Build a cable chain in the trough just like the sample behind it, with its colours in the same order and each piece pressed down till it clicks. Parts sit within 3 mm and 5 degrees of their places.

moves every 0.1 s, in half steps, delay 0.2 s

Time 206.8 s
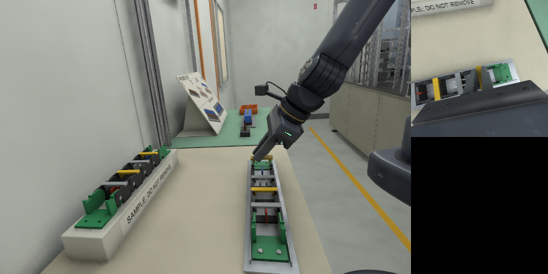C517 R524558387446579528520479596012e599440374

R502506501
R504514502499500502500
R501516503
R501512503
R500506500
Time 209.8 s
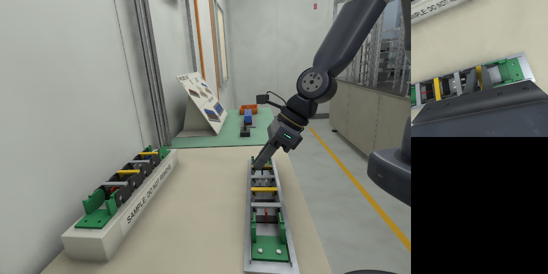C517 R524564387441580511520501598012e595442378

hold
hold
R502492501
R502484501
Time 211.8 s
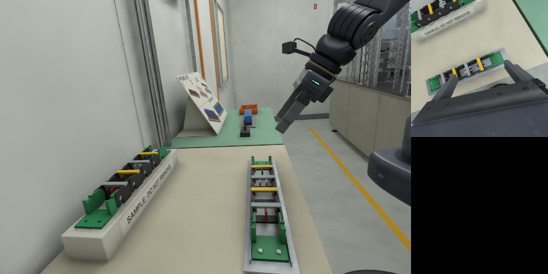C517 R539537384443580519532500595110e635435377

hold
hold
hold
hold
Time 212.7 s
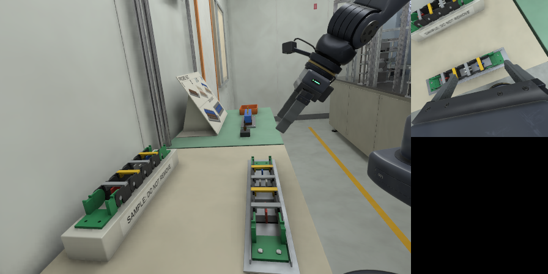C517 R539537384443580518532501595110e635435377

done
